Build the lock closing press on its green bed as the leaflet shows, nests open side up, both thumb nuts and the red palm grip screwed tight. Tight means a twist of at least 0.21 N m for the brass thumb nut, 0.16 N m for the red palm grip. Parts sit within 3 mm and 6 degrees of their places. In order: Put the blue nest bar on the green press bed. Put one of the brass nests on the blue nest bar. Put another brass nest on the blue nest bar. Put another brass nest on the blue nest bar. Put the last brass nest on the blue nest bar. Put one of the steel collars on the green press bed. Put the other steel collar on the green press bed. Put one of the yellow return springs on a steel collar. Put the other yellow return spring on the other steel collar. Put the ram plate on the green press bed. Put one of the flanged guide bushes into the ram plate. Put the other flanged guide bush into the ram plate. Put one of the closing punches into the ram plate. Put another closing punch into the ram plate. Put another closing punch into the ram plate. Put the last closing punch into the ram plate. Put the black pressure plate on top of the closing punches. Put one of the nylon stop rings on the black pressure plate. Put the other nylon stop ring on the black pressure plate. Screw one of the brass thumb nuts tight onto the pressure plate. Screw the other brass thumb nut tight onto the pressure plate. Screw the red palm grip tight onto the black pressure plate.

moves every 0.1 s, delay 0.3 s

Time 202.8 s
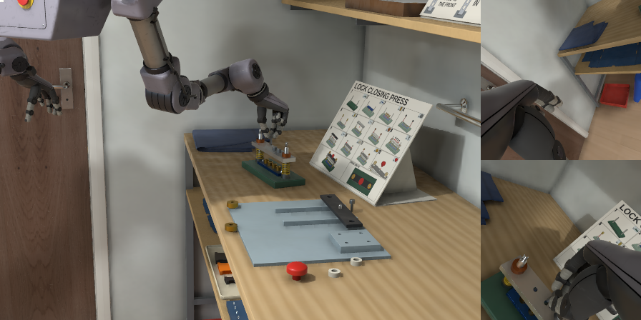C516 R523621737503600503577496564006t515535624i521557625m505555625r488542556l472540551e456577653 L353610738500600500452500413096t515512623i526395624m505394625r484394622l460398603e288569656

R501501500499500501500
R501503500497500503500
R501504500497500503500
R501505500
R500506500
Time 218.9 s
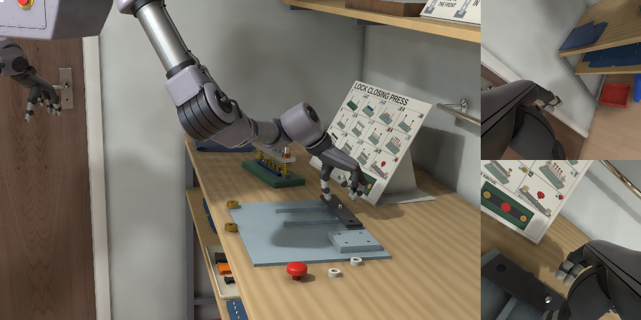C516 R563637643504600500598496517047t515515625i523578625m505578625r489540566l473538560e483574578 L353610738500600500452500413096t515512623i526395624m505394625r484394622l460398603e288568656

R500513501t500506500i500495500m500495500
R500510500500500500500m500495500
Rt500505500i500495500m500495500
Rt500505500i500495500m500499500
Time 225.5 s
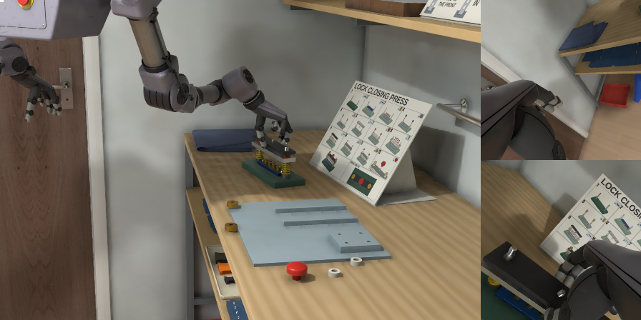C516 R524627734506600501592494539043t515518624i523576625m505576626r488543556l472540551e455576655 L353610738500600500452500413096t515512623i526395624m505394625r484394622l460398603e288568656

Rm500499500
Ri500499500r500499504l500500502
hold
hold
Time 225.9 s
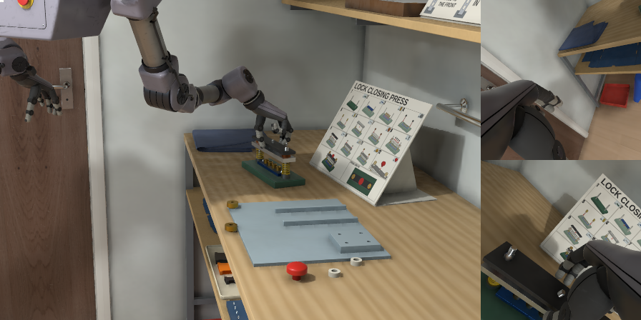C516 R524627734506600501592494539048t515515624i523578625m505578625r489541562l473538557e455576655 L353610738500600500452500413096t515512623i526395624m505394625r484394622l460398603e288568656

R500488500t500499500i500501500m500501500
R500476500
R500471501
R500473500t500499500i500501500m500501500
R500484500
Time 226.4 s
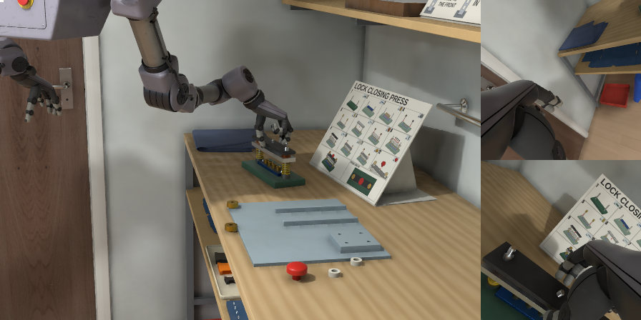C516 R524625734506600501592494539046t515516624i523577625m505577625r489540566l473538559e455576655 L353610738500600500452500413096t515512623i526395624m505394625r484394622l460398603e288568656

hold
hold
R500500500
B499500499
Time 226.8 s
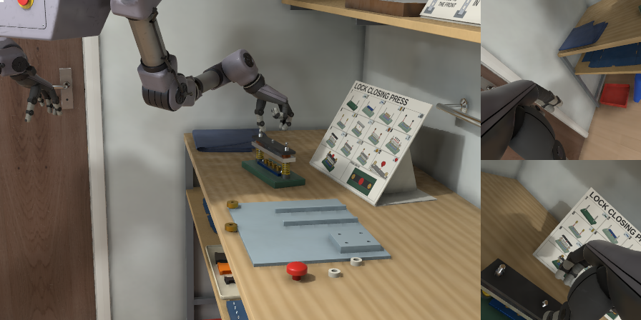C516 R524615734506600501592494539048t515515624i523579625m505579626r489540566l473538559e454576656 L353610738500600500452500413096t515512623i526395624m505394625r484394622l460398603e288568656

B497502490
B494507474
B490512456
R499500500 B487515443
B486517437
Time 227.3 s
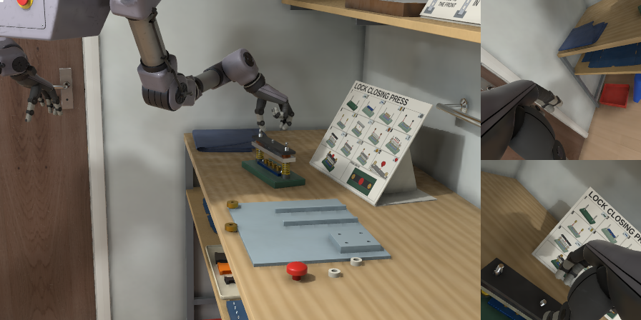C516 R525615732506600501592494538049t515515624i523579625m505579626r489540566l473538559e454576655 L354610738500600500451500413096t515512623i526395624m505394625r484394622l460398603e287568656

B486517436
B487515443
B490511457
B494507473
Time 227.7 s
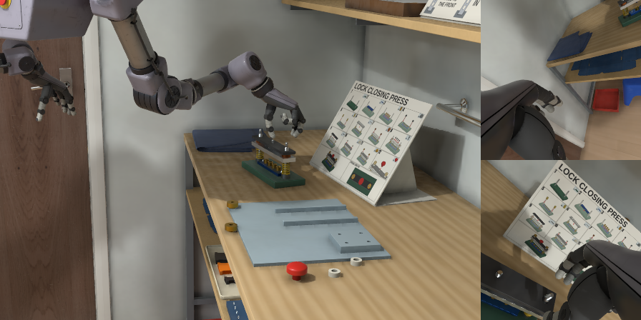C516 R532615709506600500597494524049t515515624i523579625m505579626r489540566l473538559e450576644 L364610741500600500438500422096t515512623i526395624m505394625r484394622l460398603e286569670

hold
hold
hold
hold
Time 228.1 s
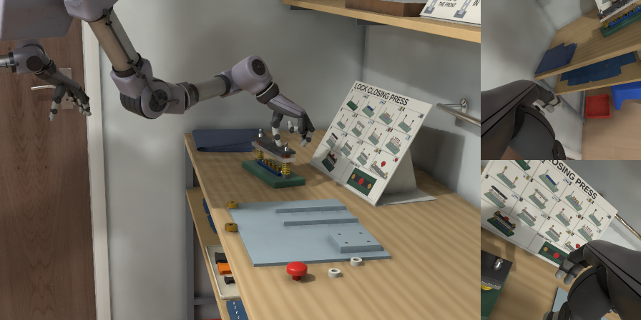C516 R535615687506600499599494511049t515515624i523579625m505579626r489540566l473538559e445576634 L373610742500600500428500431096t515512623i526395624m505394625r484394622l460398603e286569682

hold
R503502488t500503500i500497500m500497500
R507504473t500505500i500495500m500495500
R511507458500501500500m500495500
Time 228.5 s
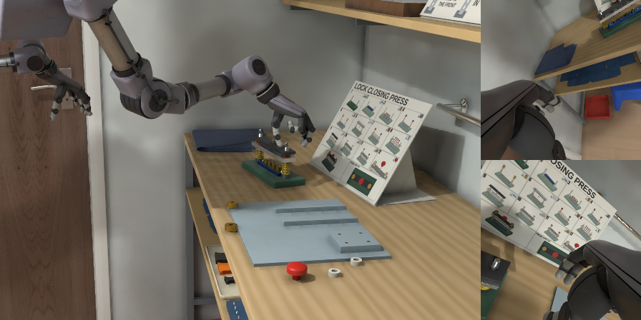C516 R535615688506600499599494511049t515515624i523579625m505579626r489540566l473538559e445576634 L373610742500600500428500431096t515512623i526395624m505394625r484394622l460398603e286568683

R513508452t500504500i500495500m500495500
R514509447500501501500t500504500i500495500m500495500
R514509446500501501500
R514509446t500501500i500499500m500499500
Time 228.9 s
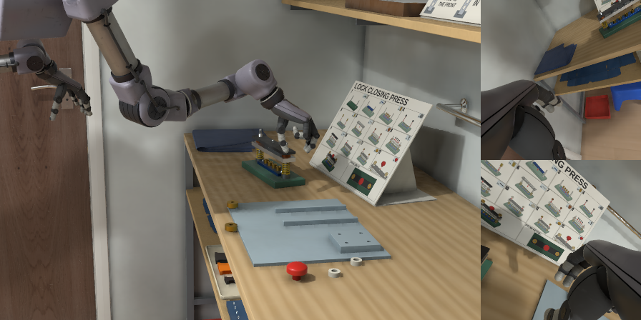C516 R538617675506600499599494510040t515519624i523574625m505574626r489540566l473538559e445579627 L373610742500600500428500431096t515512623i526395624m505394625r484394622l460398603e286568683

R514510446500501500500t500507499i500496499m500496499r500500499
R514510446t500501500i500499500m500499500r500500501
R513510448501501500500t500502500i500498500m500498500r500500501
R514510447t500499500i500501500m500501500r500500501
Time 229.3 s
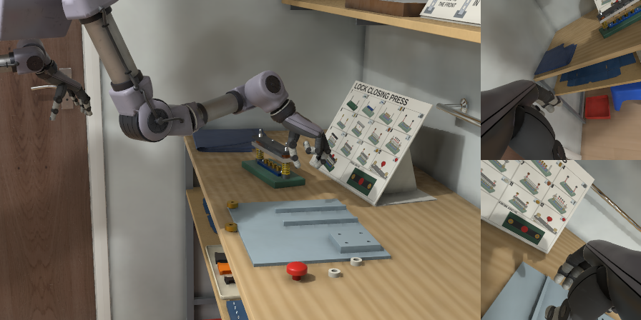C516 R544621652506600499599495509033t515522624i523570625m505570625r489540566l473538559e449584608 L373610742500600500428500431096t515512623i526395624m505394625r484394622l460398603e286568683

R514510448500501501500i500501500
R514511449
R513511448500501500500
R513512447
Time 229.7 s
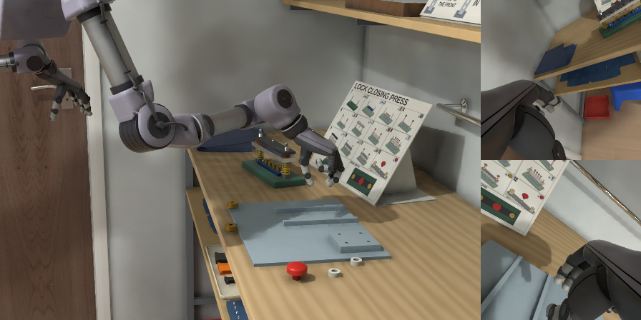C516 R549625629505600500600495508029t515525624i522568625m505569625r489540566l473538559e452584586 L373610742500600500428500431096t515512623i526395624m505394625r484394622l460398603e286568683

R514513447500501500500
R514514448
R513515449500501500500
R512517450
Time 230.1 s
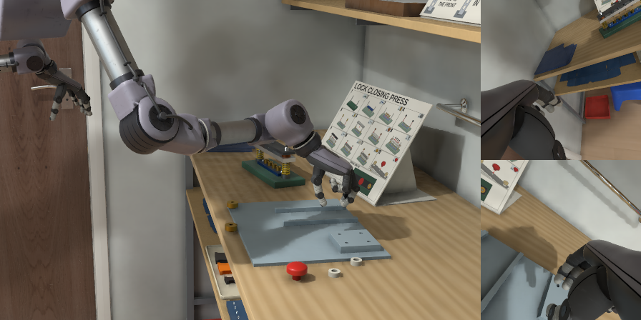C516 R555630607505600500600496506029t515525624i522569625m505569625r489540566l473538559e456578567 L373610742500600500428500431096t515512623i526395624m505394625r484394622l460398603e286568683

R512519451500501500500
R510520461500501500500
R507520473500501500500
R503513488
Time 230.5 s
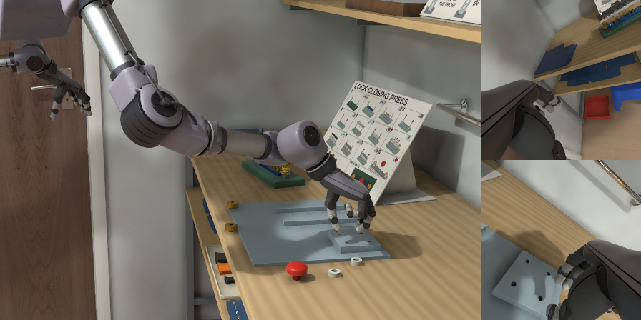C516 R560637585504600500600496505029t515525624i522569625m505569625r489540566l473538559e459571554 L373610742500600500428500431096t515512623i526395624m505394625r484394622l460398603e286568683

hold
R500500500
hold
hold
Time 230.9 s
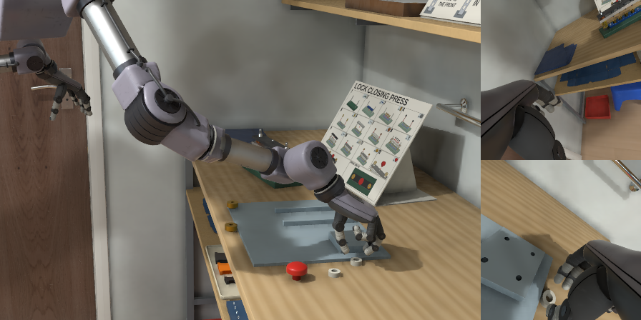C516 R562644576504600500600496504029t515525624i522569625m505569625r489540566l473538559e461570554 L373610742500600500428500431096t515512623i526395624m505394625r484394622l460398603e286568683

hold
R500500501
hold
R501500501
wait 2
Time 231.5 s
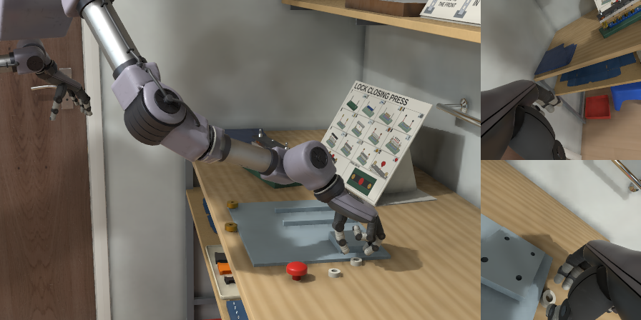C516 R562644576504600500600496504029t515525624i522569625m505569625r489540566l473538559e461570554 L373610742500600500428500431096t515512623i526395624m505394625r484394622l460398603e286568683

hold
R500504500
R500509501
R500511501
R500510501i500499500m500499500
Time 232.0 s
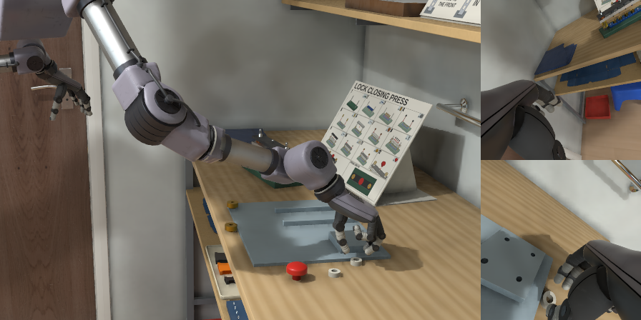C516 R562644576504600500600496504029t515525624i522569625m505569625r489540566l473538559e461570554 L373610742500600500428500431096t515512623i526395624m505394625r484394622l460398603e286568683

R500509500t500504500i500496500m500496500
R500507499
Ri500496500m500495500
Rt500503500i500496500m500495500
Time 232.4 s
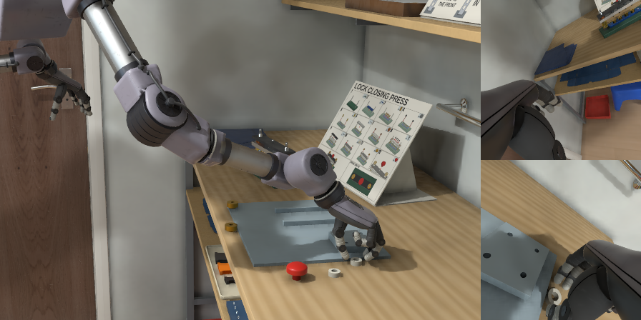C516 R562647576504600500600496504029t515525624i522569625m505569625r489540566l473538559e461572558 L373610742500600500428500431096t515512623i526395624m505394625r484394622l460398603e286568683

Ri500496500
Rt500503500i500495500m500495500
Rt500501500i500499500m500499500
Rt500505499i500498499m500498499r500500499
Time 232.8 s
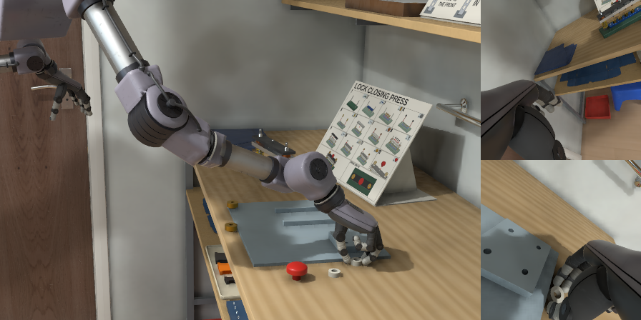C516 R563649576504600500600496504022t515528624i522565625m505564625r489540566l473538559e462572559 L373610742500600500428500431096t515512623i526395624m505394625r484394622l460398603e286568683

Rt501510497i500497498m500497498r500500497l500500497
Rt501511497i500495498m500496498
R500499501t501511497i500494499m500495498r500500497
R500488501t500507499i500495499m500497499r500500497l500500498
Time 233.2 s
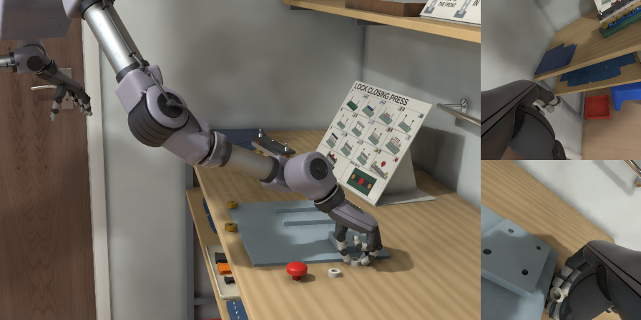C516 R563649576504600500600496504019t515528624i522563626m505562625r489540566l473538559e462572559 L373610742500600500428500431096t515512623i526395624m505394625r484394622l460398603e286568683

R500475504r500500497l500500498
R497468517500497500500r500500497l500500498
R493469533501493500500t501509498m500496499r500500497l500501498
R490473544501491500500t501511497m500495498l500501498
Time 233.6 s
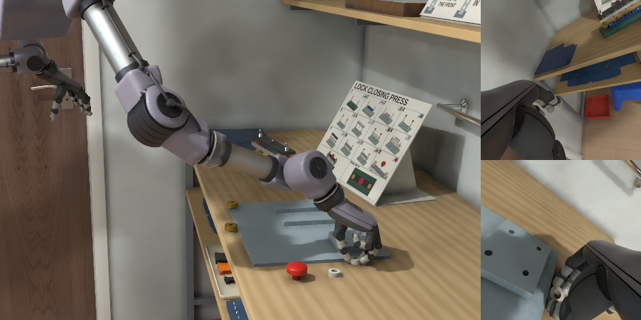C516 R562647576504600500600496504017t515530624i522563625m505561625r489540562l473538556e461572557 L373610742500600500428500431096t515512623i526395624m505394625r484394622l460398603e286568683

R489478548500491500500i500495499r500501497l500501498
R488480551500490501500l500501498
R488482552500490501500t501509498m500496499
R489484551500490500500t501510497m500496498r500501499l500501499
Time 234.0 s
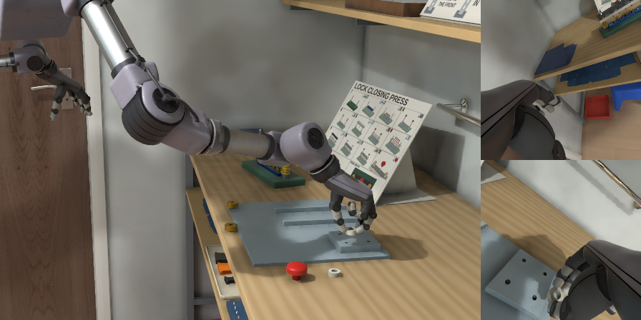C516 R560635588505600501599495512017t515529624i522563625m505561625r489540559l473538553e460570552 L373610742500600500428500431096t515512623i526395624m505394625r484394622l460398603e286568683

R489485553501490500500t501508498r500502499l500501499
R489486552500490501500t501507498i500496498m500497498
R489487551500490501500m500497499
R488487552500490500500i500496499
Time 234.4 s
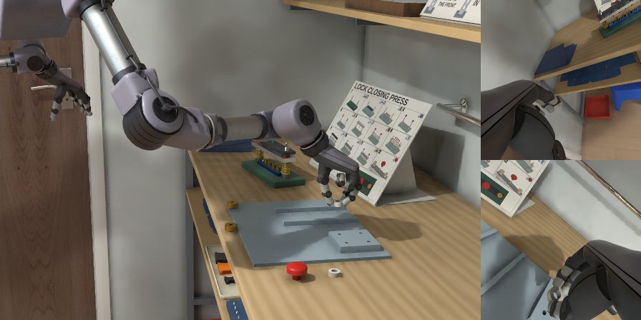C516 R556628607504600501597496524017t515530624i522563626m505561625r488541557l472539551e459575561 L373610742500600500428500431096t515512623i526395624m505394625r484394622l460398603e286569683

R488489552500490500500
R488490552501490500500
R488489553501489500500
R488490552500490501500
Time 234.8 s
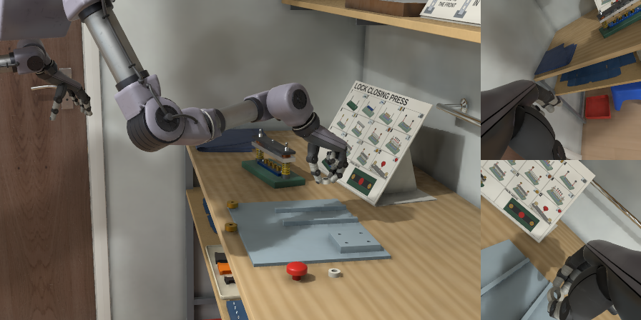C516 R551621632504600501591496540017t515530624i522563625m505561625r488543556l472540551e458580578 L373610742500600500428500431096t515512623i526395624m505394625r484394622l460398603e286569682

R489491551500490501500
R489492552500490500500
R488492553500490500500
R487493554500490500500
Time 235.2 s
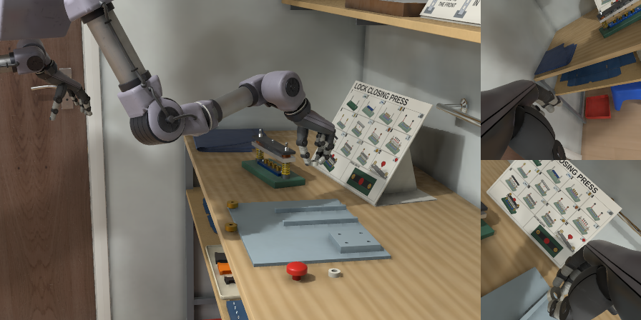C516 R546616655503600502584496554017t515530624i522563625m505561625r488543556l472540551e457582597 L373610742500600500428500431096t515512623i526395624m505394625r484394622l460398603e286569682

R488494552500490500500
R488496553501489500500
R488498552501490500500
R488500552500490500500
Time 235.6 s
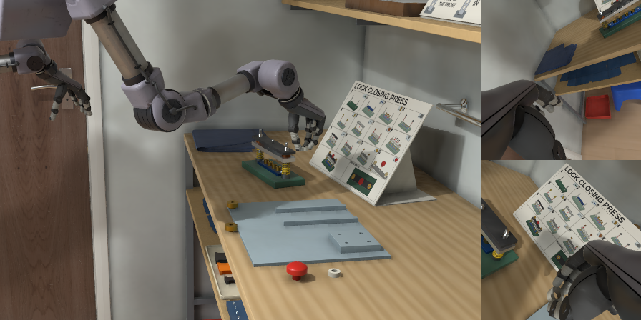C516 R541613678503600502575496566017t515530624i522563625m505561625r488543556l472540551e456579616 L373610742500600500428500431096t515512623i526395624m505394625r484394622l460398603e286569682

R488503551500490500500t501508498i500494498m500496498
R491509542501492499500t501510497m500495498
R494514526501495499500
R496511512
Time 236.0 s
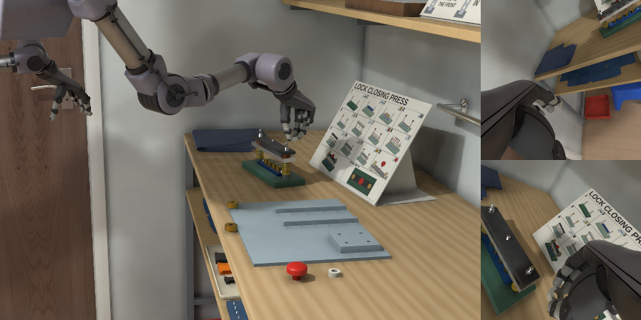C516 R536612700502600503564496576017t515530624i522563625m505561625r488543556l472540551e456572632 L373610742500600500428500431096t515512623i526395624m505394625r484394622l460398603e286569682

hold
Rt501508498m500497499
Rt501507499i500496499
hold
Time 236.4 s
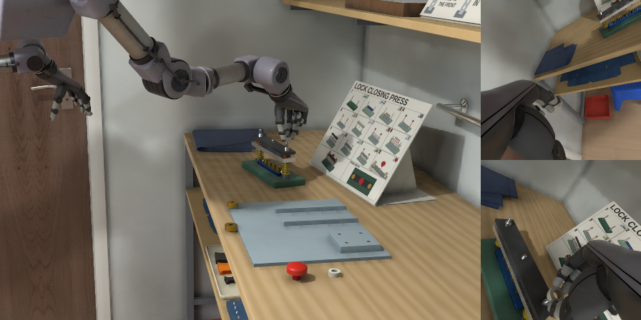C516 R534617713502600503558496582017t515530624i522563625m505561625r488543556l472540551e457565641 L373610742500600500428500431096t515512623i526395624m505394625r484394622l460398603e286569683

hold
R501502499
R501504498
R500506498499500501500
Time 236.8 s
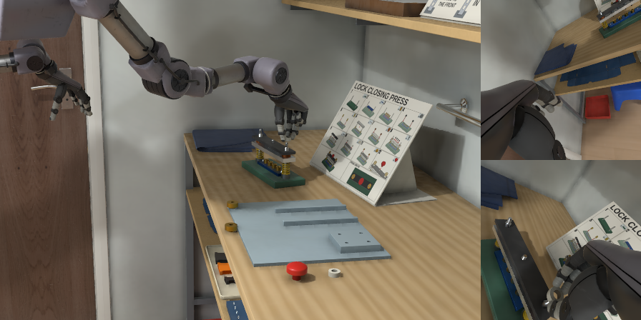C516 R534617713503600504558495582017t515529624i522563625m505561625r488543556l472540551e457565641 L373610742500600500428500431096t515512623i526395624m505394625r484394622l460398603e286568683

R500509499
R500511501500500500500
R500512500
R499509500
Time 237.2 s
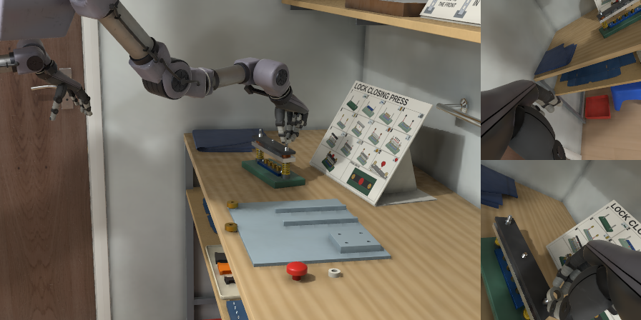C516 R534618713502600503558496582017t515529624i522563625m505561625r488543556l472540551e457565640 L373610742500600500428500431096t515512623i526395624m505394625r484394622l460398603e286568683

R500504500
R500503500
R500504500t501506498i500497499m500498499
Rt500502500i500499500m500499500
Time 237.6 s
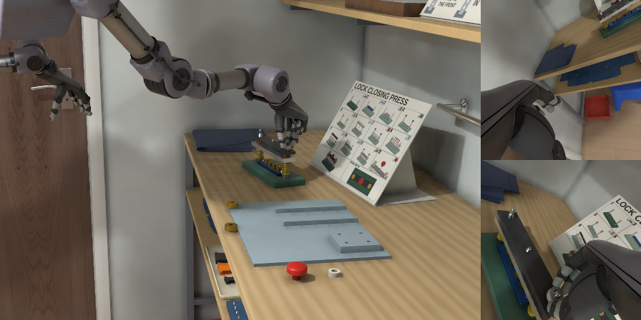C516 R534622713502600503558496582017t515529624i522563625m505561625r488543556l472540551e458565641 L373610742500600500428500431096t515512623i526395624m505394625r484394622l460398603e286568683

Rt500499500i500501500m500501500
R500501500
Rt500499500i500501500m500501500
Rt500499500i500501500m500501500
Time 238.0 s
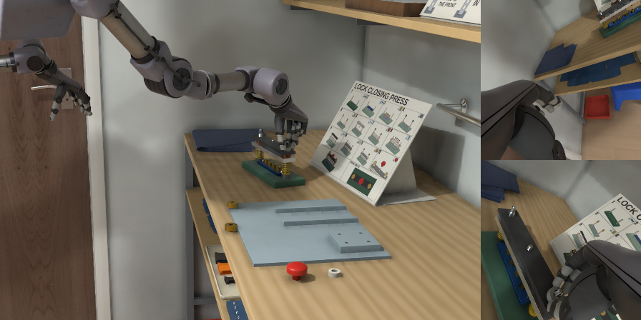C516 R534624713502600503558496582018t515529624i522563625m505561625r488543556l472540551e458565641 L373610742500600500428500431096t515512623i526395624m505394625r484394622l460398603e286568683

Rt500496500i500503500m500503500
Rt500494500i500505500m500506500r500499503l500499502
Rt499494500m500506500r500499505l500499504
Rt499495500r500499505l500499504
Rt499496500r500499506l500499505
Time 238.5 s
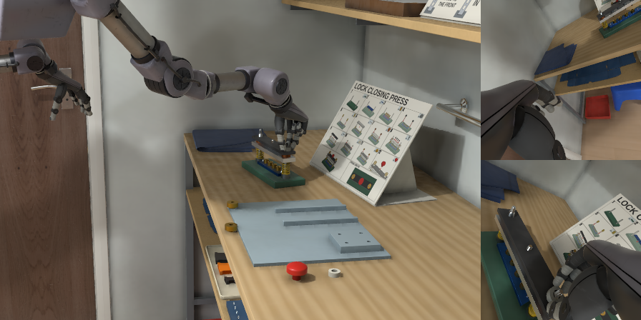C516 R534624713502600503558496582021t515528624i522565625m505563625r488543556l472540551e458565641 L373610742500600500428500431096t515512623i526395624m505394625r484394622l460398603e286568683

Rr500499505l500499504
Rr500499504l500499504
hold
Rt500500501
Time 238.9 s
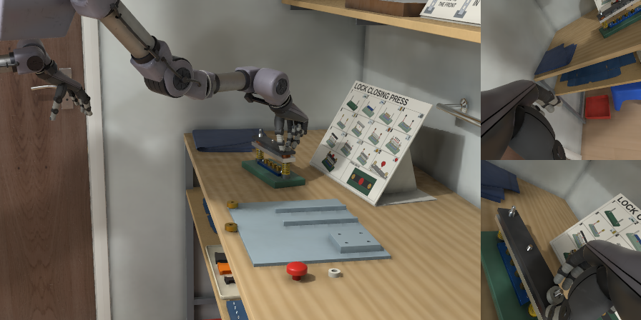C516 R534624713502600503558496582031t515523624i522569625m505569625r488541562l473539555e458565641 L373610742500600500428500431096t515512623i526395624m505394625r484394622l460398603e286568683

R500498500t500498501i500502500m500502500
R500488499r500500501
R500477496t500501500i500501500m500501500
R503475479t500503500
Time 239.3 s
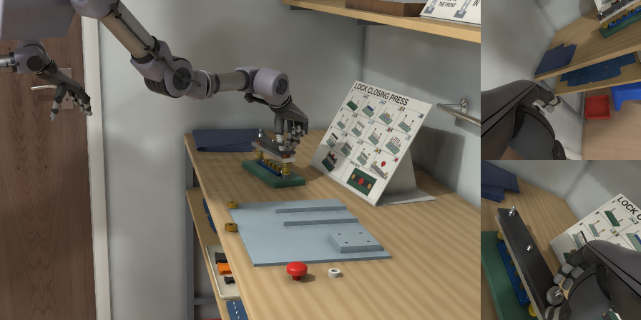C516 R534624713502600503558496582032t515522624i522569625m505569625r489540565l473538559e458565641 L373610742500600500428500431096t515512623i526395624m505394625r484394622l460398603e286568683

R505481460
R506491449
R507496446
R507500445
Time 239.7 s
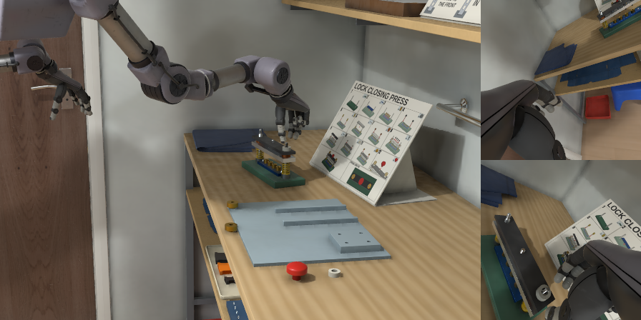C516 R534615707502600503558496581033t515522625i523571625m505571625r489540566l473538559e456568638 L373610742500600500428500431096t515512623i526395624m505394625r484394622l460398603e286568683

R507502446
R507504444
R507505445
R507506446
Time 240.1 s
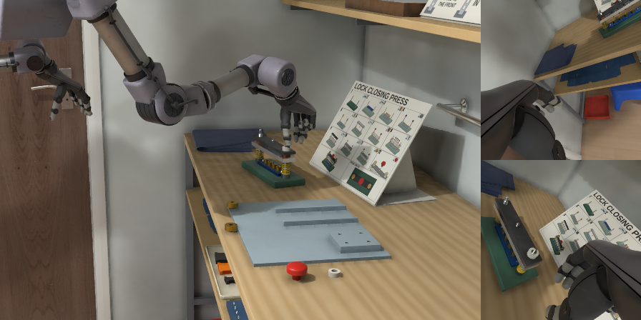C516 R537614684503600503558496581032t515523625i523571625m505570625r489540566l473538559e456577621 L373610742500600500428500431096t515512623i526395624m505394625r484394622l460398603e286568683

R506506447
R506507445
R507508445
R507508447
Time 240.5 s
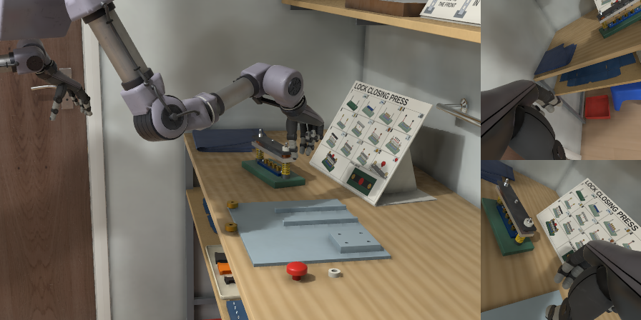C516 R539616661502600503558496582032t515523625i523571625m505570625r489540566l473538559e458582598 L373610742500600500428500431096t515512623i526395624m505394625r484394622l460398603e286568683

R507508447
R506509447
R506510447
R507510447
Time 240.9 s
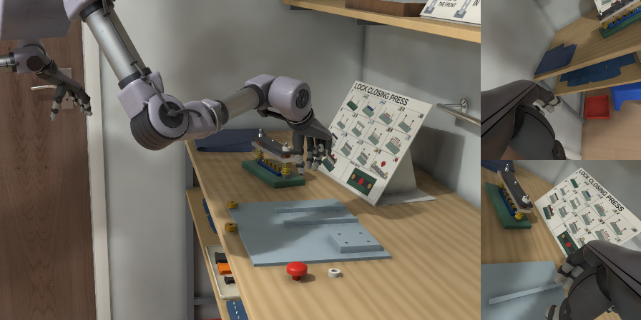C516 R541619638502600503558496582032t515523625i523571625m505570625r489540566l473538559e461578572 L373610742500600500428500431096t515512623i526395624m505394625r484394622l460398603e286568683

R507510447
R506511447
R506513447
R506513448
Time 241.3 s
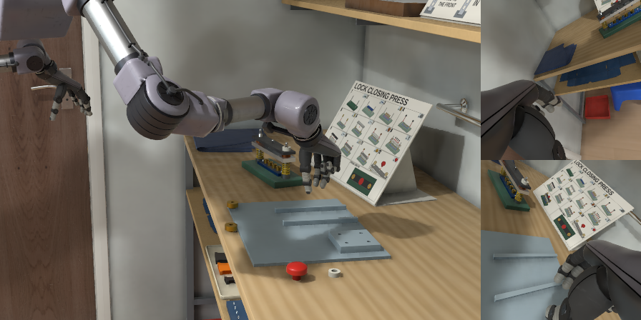C516 R544623615502600503558496582032t515523625i523571625m505570625r489540566l473538559e463566550 L373610742500600500428500431096t515512623i526395624m505394625r484394622l460398603e286568683

R506514448
R506515449
R506517448
R506519449
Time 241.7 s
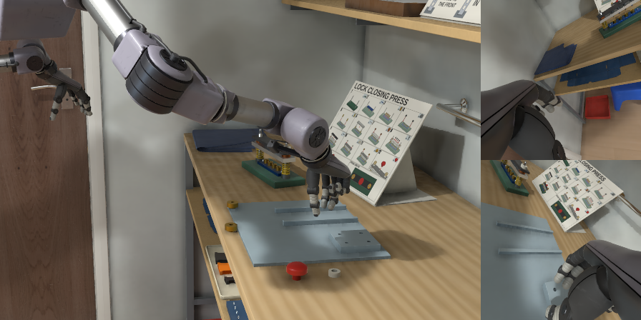C516 R546629592502600503558496582032t515523625i523571625m505570625r489540566l473538559e465551536 L373610742500600500428500431096t515512623i526395624m505394625r484394622l460398603e286568683

R506520453
R504522464
R502521476500499500500
R500515489
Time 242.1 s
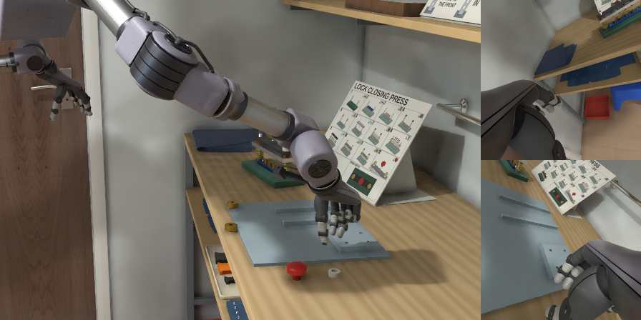C516 R548636570502600503558496581032t515523625i523571625m505570625r489540566l473538559e468545533 L373610742500600500428500431096t515512623i526395624m505394625r484394622l460398603e286568683

hold
hold
hold
R500504499
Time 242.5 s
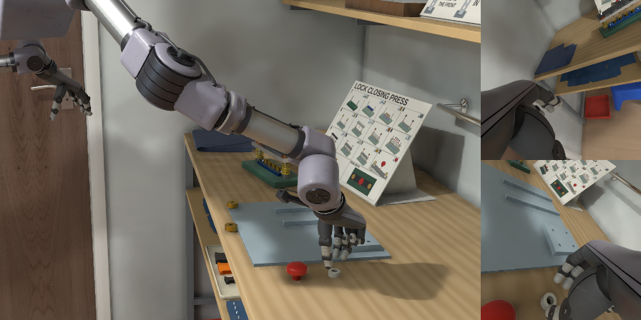C516 R549643562502600504557496582032t515523625i523571625m505570625r489540566l473538559e469550538 L373610742500600500428500431096t515512623i526395624m505394625r484394622l460398603e286568683

R500508499
R500511500
R500511501t500503499i500498500m500499500
R500510501t500507499i500495500m500495500
